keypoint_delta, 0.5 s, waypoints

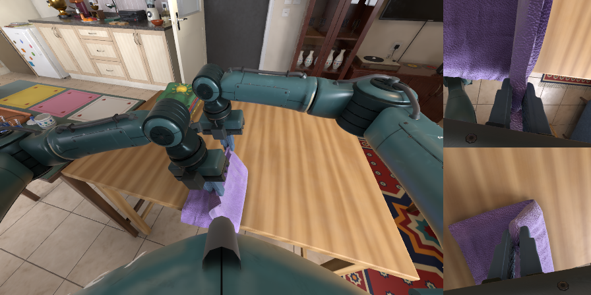R 23 352 356, 23 97 6, 94 -21 -25, 8. L -13 352 205, 34 94 -3, 91 -34 -24, 13. Base. Head 0 45. Camera 1280, 0 71 71, 100 0 0

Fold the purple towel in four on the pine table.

R453532508520495502511494505 L452533510512494501525494498
